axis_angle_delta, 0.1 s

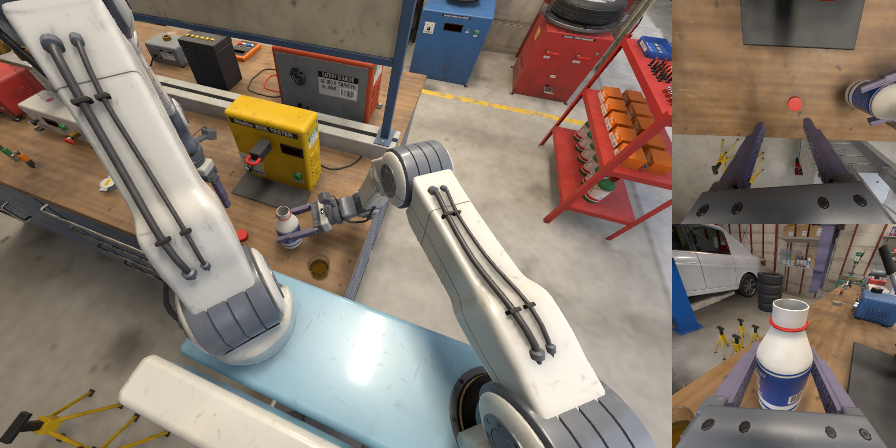R 541 312 95, -48 84 -26, 86 50 2, 64. L 518 480 164, 0 0 -100, 13 -99 0, 56. Camera 226 26 707, 52 20 -83, 36 -93 0

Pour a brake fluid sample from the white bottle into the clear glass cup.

right position: -0.2 0.9 -1.8; rotation: -0.65 0.71 -0.26 0.7; gripper: 5.8
left position: 0.0 0.0 0.0
